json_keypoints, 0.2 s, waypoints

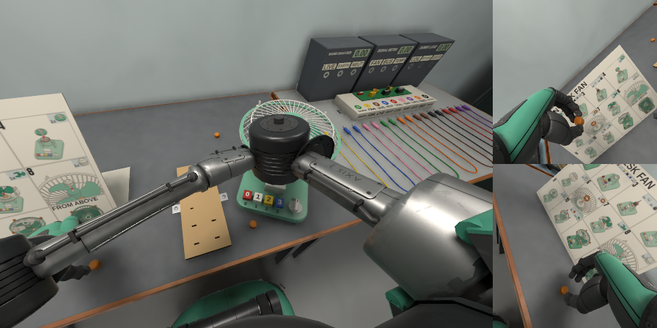R 306 239 54, 1 0 -100, 80 60 0, 27, tips 15 26 125, 24 67 125, 6 68 125, -10 40 66, -22 39 60. L 384 421 323, 0 1 -100, -99 11 0, 10, tips 15 -34 124, 24 -61 125, 7 -57 125, -10 -43 58, -22 -41 53. Base. Camera 152 -24 445, 59 -23 -77, -30 -95 5
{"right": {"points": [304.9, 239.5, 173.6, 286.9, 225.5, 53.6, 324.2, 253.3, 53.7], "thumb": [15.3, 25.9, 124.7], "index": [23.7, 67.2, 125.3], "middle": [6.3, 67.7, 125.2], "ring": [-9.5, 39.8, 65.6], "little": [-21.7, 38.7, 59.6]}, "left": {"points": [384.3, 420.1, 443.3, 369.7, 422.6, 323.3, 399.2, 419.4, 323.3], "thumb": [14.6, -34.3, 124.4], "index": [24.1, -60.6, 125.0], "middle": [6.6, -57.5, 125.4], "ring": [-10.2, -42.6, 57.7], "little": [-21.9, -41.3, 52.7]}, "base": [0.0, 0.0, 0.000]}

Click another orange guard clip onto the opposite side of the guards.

{"right": {"points": [306.3, 237.8, 173.5, 288.0, 224.0, 53.4, 325.3, 251.8, 53.5], "thumb": [15.4, 25.8, 124.7], "index": [23.6, 67.4, 125.4], "middle": [6.2, 68.4, 124.4], "little": [-21.5, 38.6, 59.6]}, "left": {"points": [378.8, 399.0, 391.9, 368.6, 399.9, 271.9, 388.5, 397.9, 271.9], "thumb": [15.2, -41.0, 122.8], "index": [23.5, -57.7, 124.0], "middle": [6.4, -53.8, 123.8], "ring": [-10.3, -42.7, 57.8], "little": [-21.6, -41.4, 52.8]}, "base": [-0.1, 0.2, 0.000]}
